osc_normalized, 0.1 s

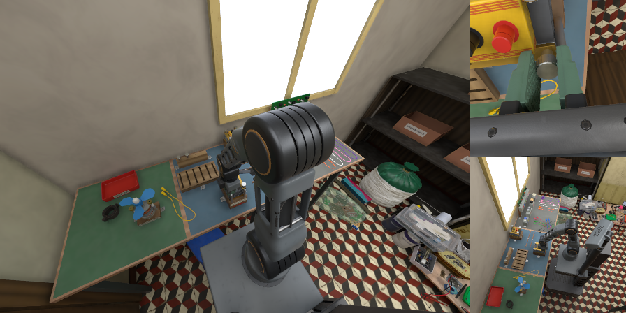R 340 9 153, -1 1 -100, -100 -3 1, 20. Base. Camera 12 134 763, 61 -27 -75, -41 -91 0

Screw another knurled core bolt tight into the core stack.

[0.001, 0.000, 0.003, -0.006, 0.002, -0.352, 0.99, 0.000, 0.000, 0.000]
